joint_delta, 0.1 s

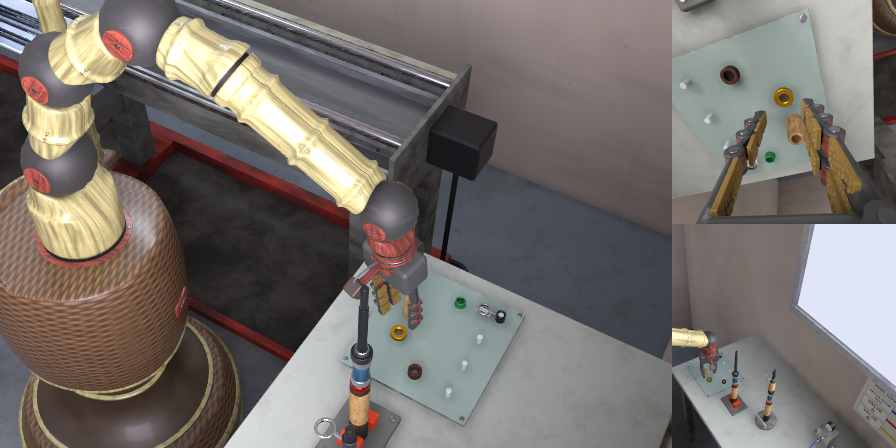R joints 15 17 26 80 11 54 -76, 659 -122 72, 10 13 -99, -82 58 -1, 43. Torso joints 20. Camera 707 -913 1166, -13 65 -75, 98 20 0

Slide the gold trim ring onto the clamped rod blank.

R499507509503503482496500
